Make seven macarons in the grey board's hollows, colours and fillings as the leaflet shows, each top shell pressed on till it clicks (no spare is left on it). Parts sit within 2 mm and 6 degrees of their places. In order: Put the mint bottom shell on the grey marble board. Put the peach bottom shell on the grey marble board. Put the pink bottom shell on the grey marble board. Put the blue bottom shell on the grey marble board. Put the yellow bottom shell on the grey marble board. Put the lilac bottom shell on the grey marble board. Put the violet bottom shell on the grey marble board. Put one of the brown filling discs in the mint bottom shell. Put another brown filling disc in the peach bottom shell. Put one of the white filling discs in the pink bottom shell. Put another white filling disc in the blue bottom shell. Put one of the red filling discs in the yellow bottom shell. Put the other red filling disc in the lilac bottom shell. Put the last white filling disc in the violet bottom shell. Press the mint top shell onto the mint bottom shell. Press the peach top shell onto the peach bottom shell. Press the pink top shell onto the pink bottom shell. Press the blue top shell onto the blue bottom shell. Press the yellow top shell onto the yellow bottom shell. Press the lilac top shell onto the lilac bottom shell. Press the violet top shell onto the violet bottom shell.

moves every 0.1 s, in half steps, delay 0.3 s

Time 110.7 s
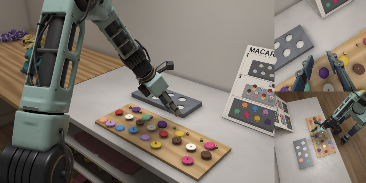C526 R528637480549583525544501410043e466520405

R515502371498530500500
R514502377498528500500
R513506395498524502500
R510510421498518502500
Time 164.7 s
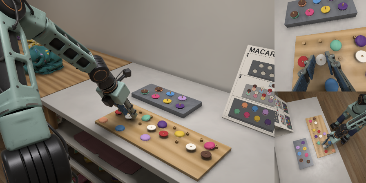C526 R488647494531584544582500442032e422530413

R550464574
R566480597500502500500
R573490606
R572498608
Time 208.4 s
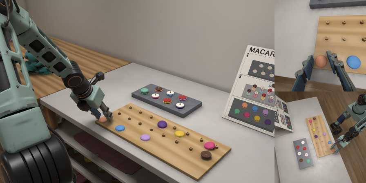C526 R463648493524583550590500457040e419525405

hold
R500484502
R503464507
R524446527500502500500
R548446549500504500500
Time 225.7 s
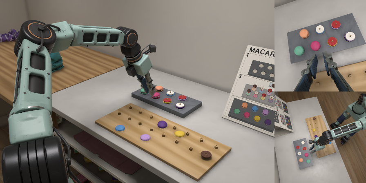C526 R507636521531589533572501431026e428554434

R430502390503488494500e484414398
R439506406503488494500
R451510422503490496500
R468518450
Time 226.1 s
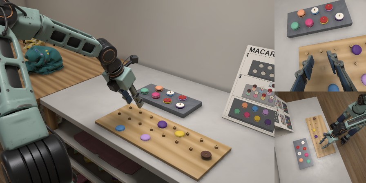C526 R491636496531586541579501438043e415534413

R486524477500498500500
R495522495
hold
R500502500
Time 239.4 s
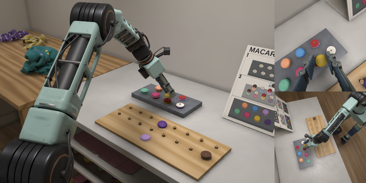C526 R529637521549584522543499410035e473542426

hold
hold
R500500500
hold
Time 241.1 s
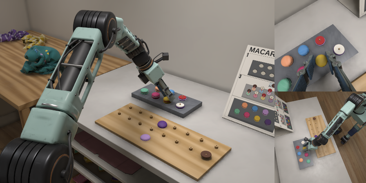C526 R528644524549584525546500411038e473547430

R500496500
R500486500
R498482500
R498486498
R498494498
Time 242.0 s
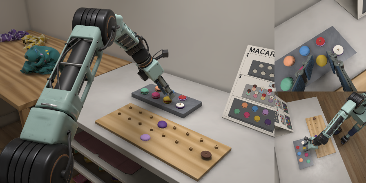C526 R528641524548584525546500411042e473546429

hold
hold
hold
hold
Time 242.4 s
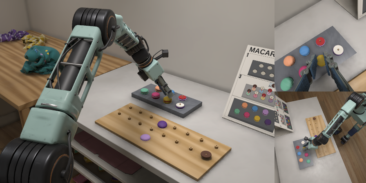C526 R528641524548584525546500411015e473546429

R500504500
R500512500
R498520500
R498522498
R498528498
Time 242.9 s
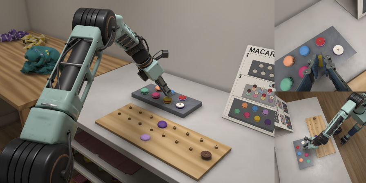C526 R528641524548584525546500411013e473546429

R498530498
R498532498
R499530496
hold
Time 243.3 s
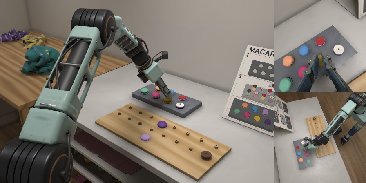C526 R528642524549583526546501411013e473546429

hold
R500508498
R500488498
R497474491
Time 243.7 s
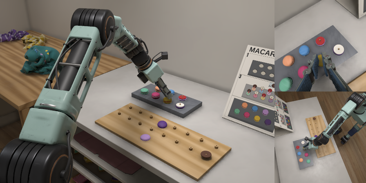C526 R528642524549583526546501411013e472546429

R490464478500496500500
R476478443500492500500
R463490410500490500530
R455496388500488500500
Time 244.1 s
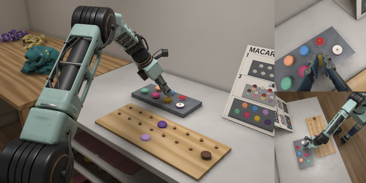C526 R527639523549584525546500411013e473544428

R452498380500486502500
R451502378498486502500
R450502379498488500500
R452504382498488500500
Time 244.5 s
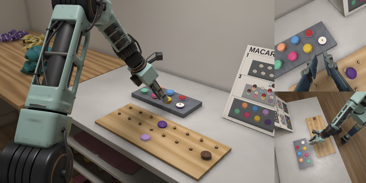C526 R519636502546583530554501416027e467528415

R455504388498488502500
R462508404496490501500e466472441
R471514424496492499500e470482460
R482522454498496500500
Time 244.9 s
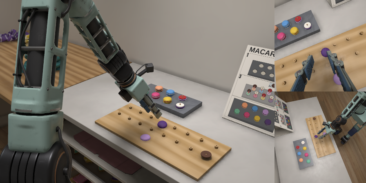C526 R509636476543583535562501422043e458515398

R494526479
R497522493498500502500
hold
hold
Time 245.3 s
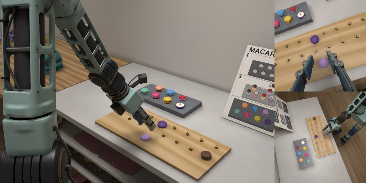C526 R503639462541583537566500425043e452510388

hold
R500514502
R500528500
R498532500
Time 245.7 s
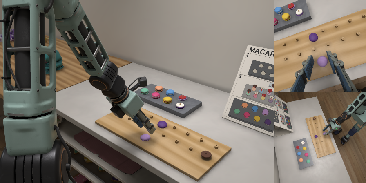C526 R503641462541584536566500425043e451511390

R500528498
R502522500
R500514502
hold
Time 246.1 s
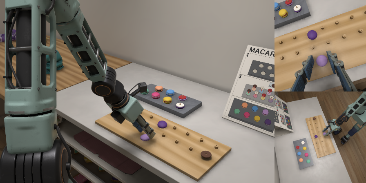C526 R503646462541584536566500425043e450513395

R500504500
R500504500500500500490
hold
hold
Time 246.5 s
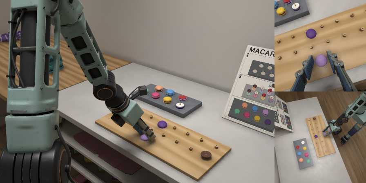C526 R503648462541584536566500425043e452514397

hold
hold
hold
R499484504
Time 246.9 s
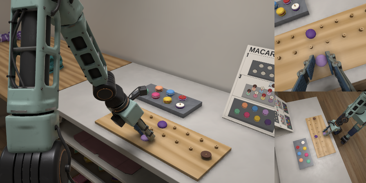C526 R503649462541584536566500425035e453514397

R503464507
R512452524
R523460541
R532466548
R540472562
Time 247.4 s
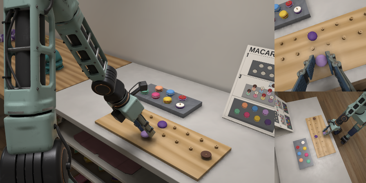C526 R504644463541584536566500425035e450513395

R557480589
R570492610
R575498617
R573498615502498498500
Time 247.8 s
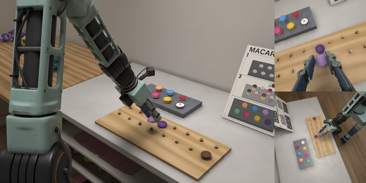C526 R511637475541584536566500425035e457513394

R574498619
R575500617
R572500612
R565502603
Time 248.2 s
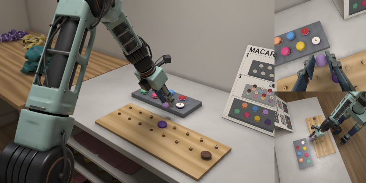C526 R527636501540584535566500425035e473523407

R555506589
R539514564
R519522532
R506524511
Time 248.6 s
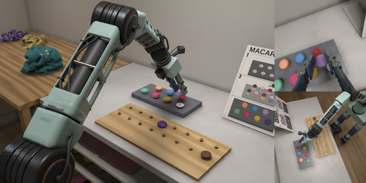C526 R541637524540585535566500425035e486542420

hold
hold
hold
hold
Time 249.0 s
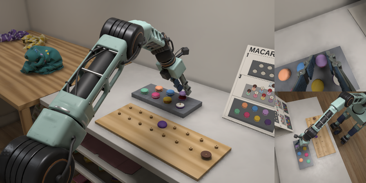C526 R545641530540584536566500425035e490553426

R496506499
R494510499
R496510501
R500508500
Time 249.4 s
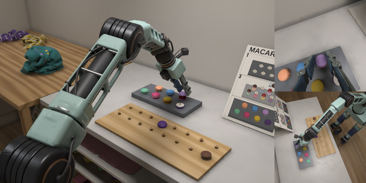C526 R545641530541584536566500425035e489553426

R500506498
R500504498
hold
hold
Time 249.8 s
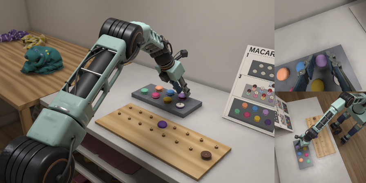C526 R544643530541584536567500425035e489553427

R500500500500500500507
hold
hold
hold
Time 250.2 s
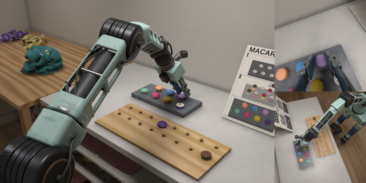C526 R544644530541584536567500425035e489553427

R500496500
R500488500
R498482498
R498486498
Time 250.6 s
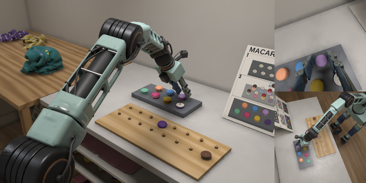C526 R544644530541584536567500425042e489553427

R498494500
hold
hold
R500500500500500500471
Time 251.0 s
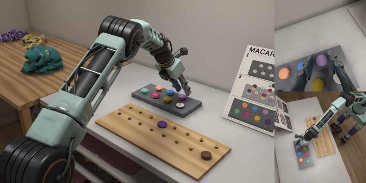C526 R544641530541584536567500425042e489552426

hold
hold
hold
hold
hold
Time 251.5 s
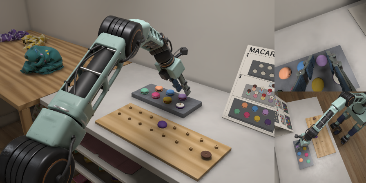C526 R544641530541584536567500425032e489552426

hold
R498508500
R498516498
R498524498
R499526496
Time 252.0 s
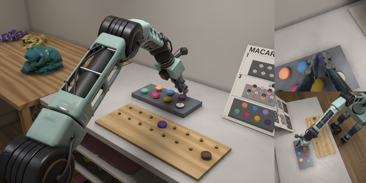C526 R544641530541584536566500425013e489552426

R499530496
R499534496
hold
hold
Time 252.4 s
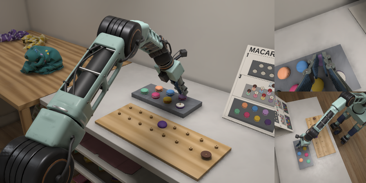C526 R544642530541583538567501425013e488552426

R500508498
R500486498
R497472491
R488464476502498500500
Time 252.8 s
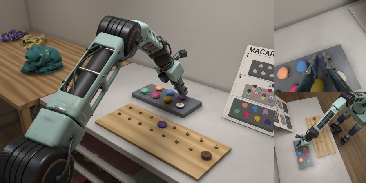C526 R544642529542583538567500426013e488552426

R470476442504492499500
R455490409506488499530
R443496386508488499500
R438500381508488499500
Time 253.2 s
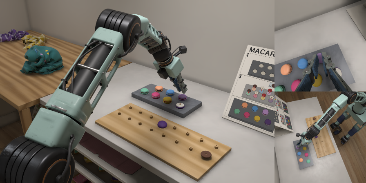C526 R542637526540583538568501426013e488547423

R438504381506488501500
R441506386506488501500
R448510403504488501500
R456516425504490501500e429480489
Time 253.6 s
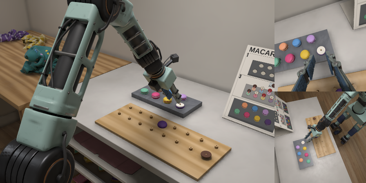C526 R530636501538580547574505433041e478526408

R476524453
R491526480500498500500
R499518496
hold
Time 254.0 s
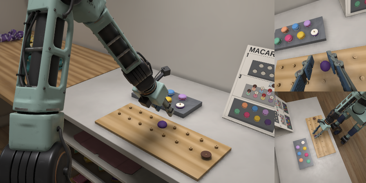C526 R520638481533577554579508440043e460517401

hold
hold
R498512502
R498524500
R498528500
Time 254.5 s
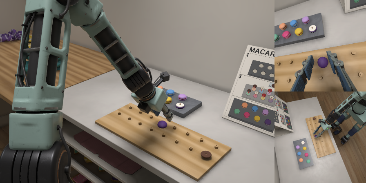C526 R520641480533577554580508440043e457518404

R498524500
R500520498
R500512500
R500506500
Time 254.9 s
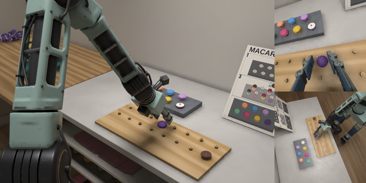C526 R519645480533577554580508440043e456520408

hold
hold
R500500500500500500490
hold
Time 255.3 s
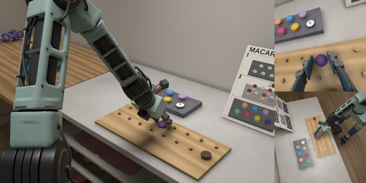C526 R519648480533577554580508440043e455522410

hold
hold
hold
hold
R500482502498500500500
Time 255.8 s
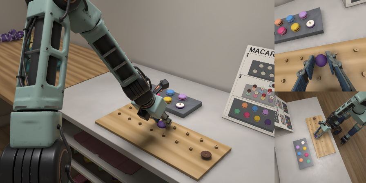C526 R519648480533577554580508440036e455522411

R501466504496500501500
R508464512494500501500
R517474521494500501500
R518482526494500501500
R520478526494500501500
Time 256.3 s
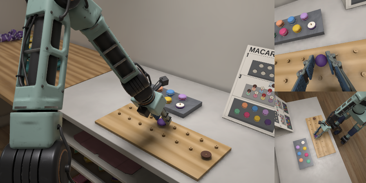C526 R519644481533578553580507440036e457520407

R523476530494498501500
R537480555490498500500e594526488
R550488582485498503500
R555496593483498505500
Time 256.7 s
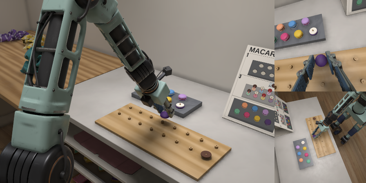C526 R523640486533581548579504439036e470518400

R556500587483500503500
R548508575486500500500
R536518559490498500500
R520520536496498499500
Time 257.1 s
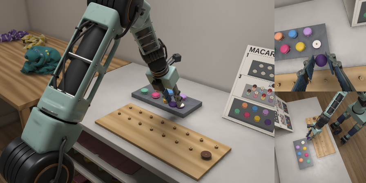C526 R533637501530587539580499440036e491528402

R505524515
R500516502
R500506500
hold
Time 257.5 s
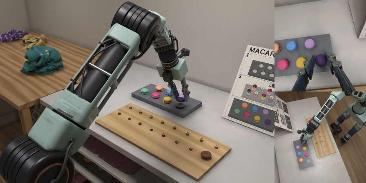C526 R540640514529591531581495441036e499543413

hold
R496506499
R494510499
R496510499
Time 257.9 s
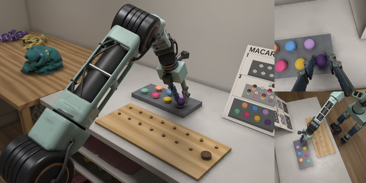C526 R541642514530590532581494441036e498544414

R498508500498502500500
R500506500
R500504500500500500500
hold
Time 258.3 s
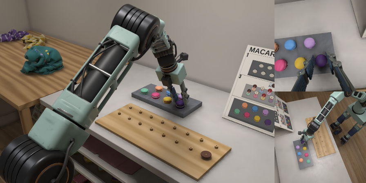C526 R540644514530590532580494441036e498544414

hold
R500502500
hold
R500502500500500500510
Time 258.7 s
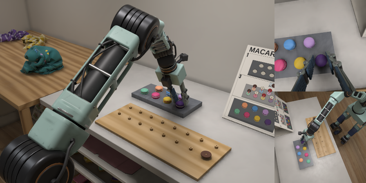C526 R540644514530590531580494441036e498544414

R500502500500500500506
hold
hold
R500498500
R500490500
